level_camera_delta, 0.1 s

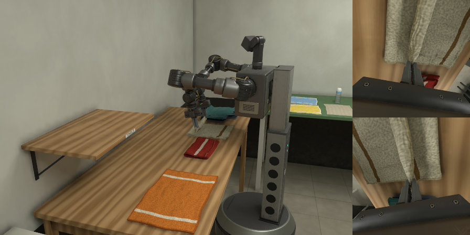R 206 695 2168, 22 97 -8, -92 23 32, 5. L 125 695 1955, 22 97 -8, 92 -23 -32, 4. Base. Camera 765, -1 31 95, 100 2 0

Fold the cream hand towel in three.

R506522497499500498499 L506522497500500498498 B500500500
